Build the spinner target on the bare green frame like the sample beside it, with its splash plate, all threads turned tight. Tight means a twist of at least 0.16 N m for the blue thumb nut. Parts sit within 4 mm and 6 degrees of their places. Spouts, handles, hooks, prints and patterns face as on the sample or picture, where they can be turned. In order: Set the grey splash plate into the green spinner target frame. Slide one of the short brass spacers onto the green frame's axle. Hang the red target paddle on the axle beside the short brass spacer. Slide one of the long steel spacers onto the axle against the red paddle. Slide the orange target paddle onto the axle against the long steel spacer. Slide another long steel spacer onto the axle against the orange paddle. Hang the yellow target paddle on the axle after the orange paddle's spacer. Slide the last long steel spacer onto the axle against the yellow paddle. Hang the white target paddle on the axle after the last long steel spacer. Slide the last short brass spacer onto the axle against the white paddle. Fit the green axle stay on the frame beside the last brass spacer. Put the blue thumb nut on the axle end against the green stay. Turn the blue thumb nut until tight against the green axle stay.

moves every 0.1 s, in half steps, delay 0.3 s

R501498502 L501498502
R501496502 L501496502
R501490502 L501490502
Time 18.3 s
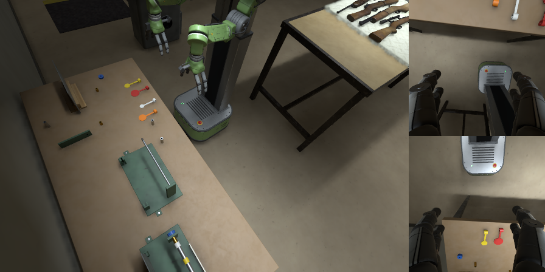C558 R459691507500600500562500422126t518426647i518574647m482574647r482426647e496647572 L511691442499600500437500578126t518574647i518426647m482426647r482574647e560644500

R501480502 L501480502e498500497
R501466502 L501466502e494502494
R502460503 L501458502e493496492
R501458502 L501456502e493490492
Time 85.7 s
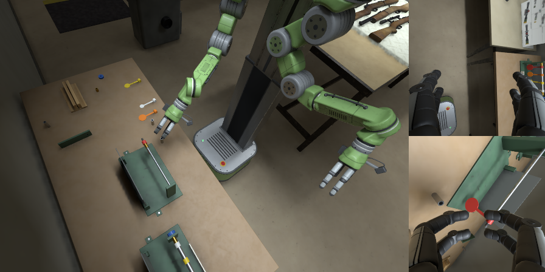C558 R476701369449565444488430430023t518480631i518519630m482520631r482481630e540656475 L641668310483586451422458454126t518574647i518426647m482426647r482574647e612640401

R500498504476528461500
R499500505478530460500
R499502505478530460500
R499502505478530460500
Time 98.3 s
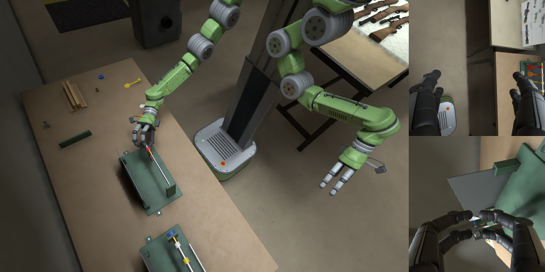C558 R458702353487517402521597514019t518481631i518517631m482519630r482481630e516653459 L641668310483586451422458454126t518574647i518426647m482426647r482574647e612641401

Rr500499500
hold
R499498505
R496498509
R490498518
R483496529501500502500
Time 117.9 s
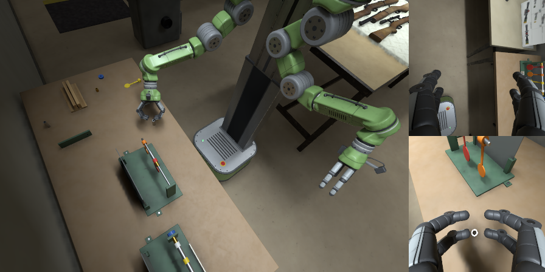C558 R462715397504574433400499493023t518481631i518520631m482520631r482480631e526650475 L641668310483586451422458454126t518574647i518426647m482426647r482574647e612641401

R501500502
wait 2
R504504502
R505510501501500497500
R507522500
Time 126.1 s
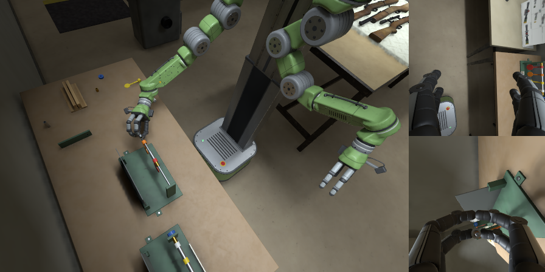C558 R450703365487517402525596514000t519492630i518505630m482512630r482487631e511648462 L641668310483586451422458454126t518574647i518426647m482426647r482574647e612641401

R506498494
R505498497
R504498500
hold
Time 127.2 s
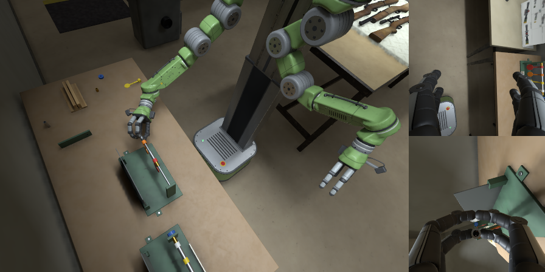C558 R452703363487517402526596513000t519492630i518505630m482512630r482487631e512649462 L641668310483586451422458454126t518574647i518426647m482426647r482574647e612641401

R519498477
R519500474
R518500475
R519498477
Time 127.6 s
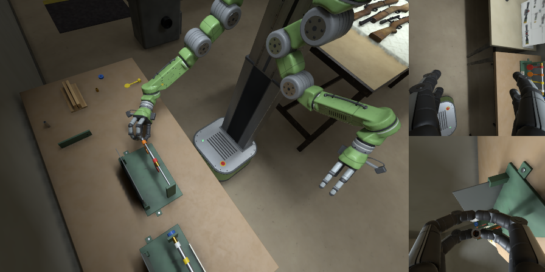C558 R453703361487517402526596513000t519492630i518505630m482512630r482487631e513649461 L641668310483586451422458454126t518574647i518426647m482426647r482574647e612641401

R515498482t500502499
R511498487
R506498494t500498500i500503500m500499499r500501499
R505498497t500490501i500511500m500505500r500495499
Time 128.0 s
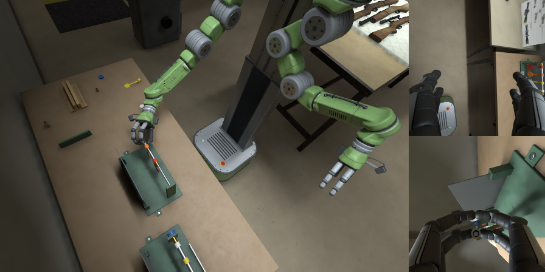C558 R457703355487517402526596513000t519492630i518505630m482512630r482487631e514649458 L641668310483586451422458454126t518574647i518426647m482426647r482574647e612641401

Rt500487501i500516500m500509500r500492500
Rt500489500m500509500r500492500
Ri500508500m500506500
Rr500498500
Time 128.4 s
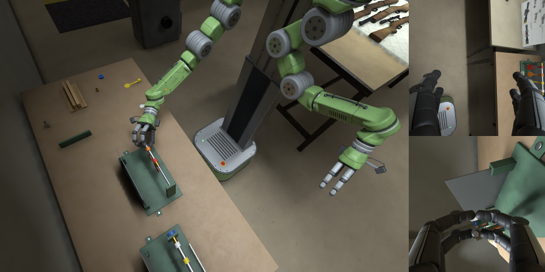C558 R459703353487517402526596513009t519486631i518511630m482515630r482484630e514649457 L641668310483586451422458454126t518574647i518426647m482426647r482574647e612641401

hold
hold
R499498505
R496498509
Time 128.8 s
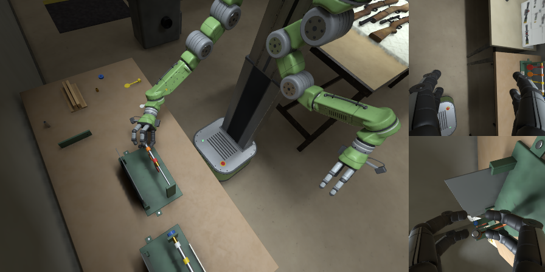C558 R459703353487517402526596513028t519477630i518521630m482522630r482478631e514649457 L641668310483586451422458454126t518574647i518426647m482426647r482574647e612641401

R489498521
R482498532501500502500
R475494552507500503500
R473492572514498508500t500504500i500498500m500497500r500503500
R473488591524496513500t500503499m500498499r500502499e522494552
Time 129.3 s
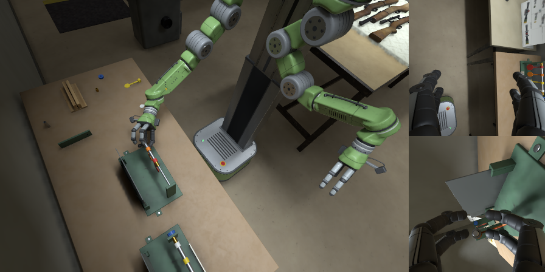C558 R457703355487517402525596514028t519477630i518522630m482522630r482478631e514649459 L641668310483586451422458454126t518574647i518426647m482426647r482574647e612641401

R475490602533494515500t500505499i500494498m500494498r500506498
R476494608539492518500t500499500i500500501m500499500r500501500
R476500611542488519500t500502500i500496499m500496499r500504499
R474502612542486519500t500500501i500500501m500500501r500500501
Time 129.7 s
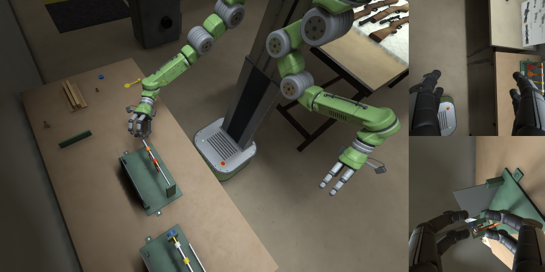C558 R452702368487526404520595523024t519480630i518520630m482521630r482480630e516648466 L641668310483586451422458454126t518574647i518426647m482426647r482574647e612641401

R474506612543486516500t500501500i500497499m500497500r500503500
R472510613543484516500i500501501m500501501r500499501
R471512611542482515500
R471512611541482513500m500501501
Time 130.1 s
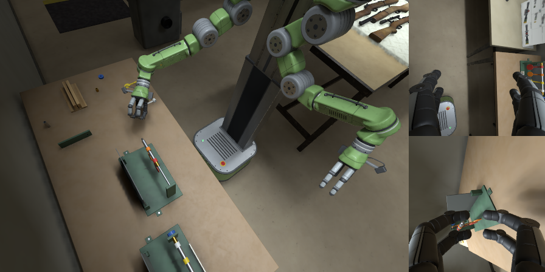C558 R447702393488553416504585553019t519482630i518517630m482518630r482483630e521643475 L641668310483586451422458454126t518574647i518426647m482426647r482574647e612640401

R473514610541480513500
R473516610542478512500
R472518608541478510500
R472518608543476509500
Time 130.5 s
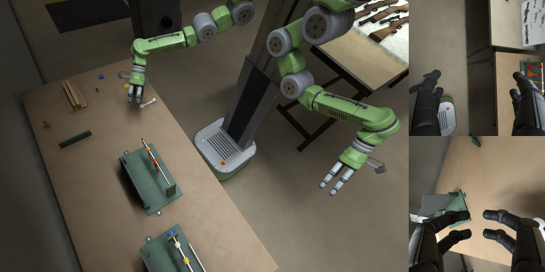C558 R441706416491574433489566574020t519482630i518518631m482518630r482482630e518639479 L641668310483586451422458454126t518574647i518426647m482426647r482574647e612640401

R472522608542474507500
R471524606543474505500
R471530604544474504500
R473532598543472502500
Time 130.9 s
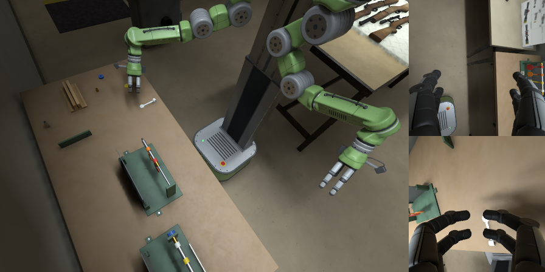C558 R435710439494589455472541587020t519482630i518518631m482518631r482482630e512637480 L641668310483586451422458454126t518574647i518426647m482426647r482574647e612640401

R477536589540472501500
R481534570535476500500
R488530549528480500500
R492520526519488500500
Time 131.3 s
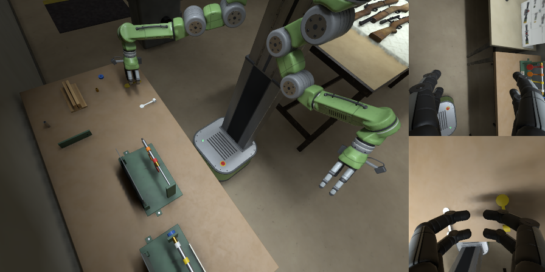C558 R430716458498598479457518589020t519482630i518518631m482518631r482482630e506636481 L641668310483586451422458454126t518574647i518426647m482426647r482574647e612640401

R499512510510494501500
hold
R501500502
hold
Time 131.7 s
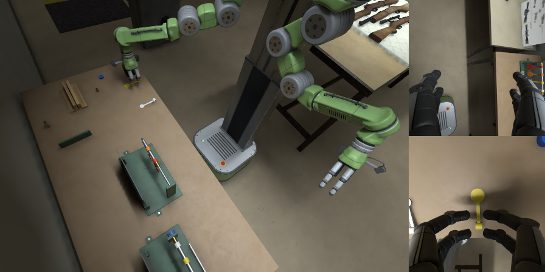C558 R427722470500600499446501584020t519482630i518518631m482518631r482482630e500637480 L641668310483586451422458454126t518574647i518426647m482426647r482574647e612640401

hold
hold
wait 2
R503500498
hold
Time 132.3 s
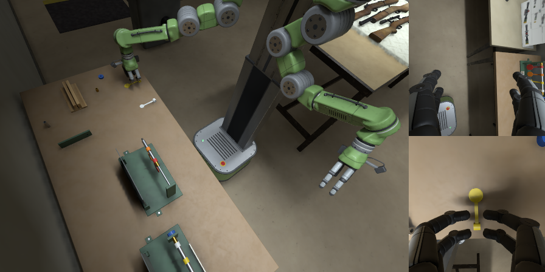C558 R427723470500600500445500584020t519482630i518518631m482518631r482482630e500637480 L641668310483586451422458454126t518574647i518426647m482426647r482574647e612640401

hold
hold
R500504500502498499500
R500510500
R502522499
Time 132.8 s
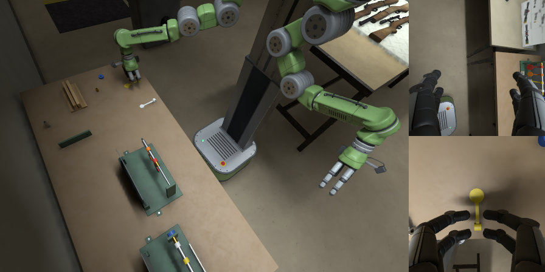C558 R427723470500600500445500584020t519482630i518518631m482518631r482482630e501637480 L641668310483586451422458454126t518574647i518426647m482426647r482574647e612640401

R502532499
R502536499
R500534500
R500528500
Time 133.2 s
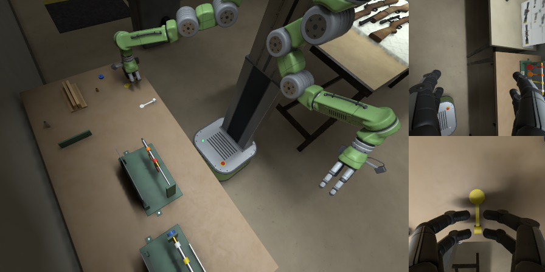C558 R427727470500600500444500583020t519482630i518518631m482518631r482482630e499638479 L641668310483586451422458454126t518574647i518426647m482426647r482574647e612640401

R501520502
R503510501
R503504501
hold
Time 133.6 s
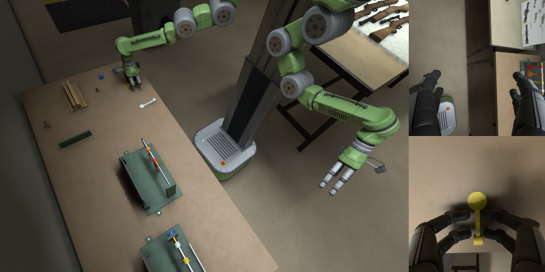C558 R427733470500600500444500583020t519482630i518518631m482518631r482482630e496639479 L641668310483586451422458454126t518574647i518426647m482426647r482574647e612640401

hold
Rt500503501i500497500m500497500r500503500
Rt500505501i500495500m500495500r500505500
Ri500495500m500495500
Rt500504500i500495500m500495500r500505500
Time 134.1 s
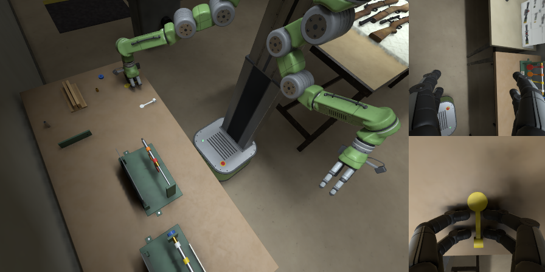C558 R427734470500600500444500583019t519483630i518517631m482517631r482483630e497639479 L641668310483586451422458454126t518574647i518426647m482426647r482574647e612640401

Rt500503500i500495500m500495500r500505500
Rt500503500i500495500m500495500r500505500
Rt500503500i500495500m500495500r500502500
Rt500500499i500498499m500498499r500502499
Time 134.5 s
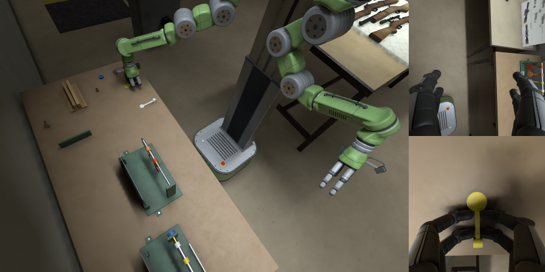C558 R427734470500600500444500583007t519488631i518511631m482511631r482489631e497639479 L641668310483586451422458454126t518574647i518426647m482426647r482574647e612640401

Rt500503497i500493495m500492495r500508495
Rt500507495i500488492m500488492r500513492
Rt500508495i500487492m500486491r500515491
R500496500m500487492r500514492
R501492502i500489494
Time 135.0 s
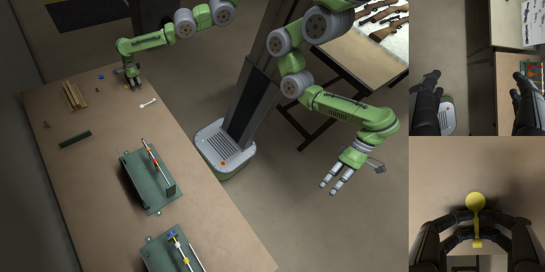C558 R427734470500600500444500583003t519490629i518508629m482509630r482490630e497639479 L641668310483586451422458454126t518574647i518426647m482426647r482574647e612640401

R501480502
R500466500
R500452500
R503448501
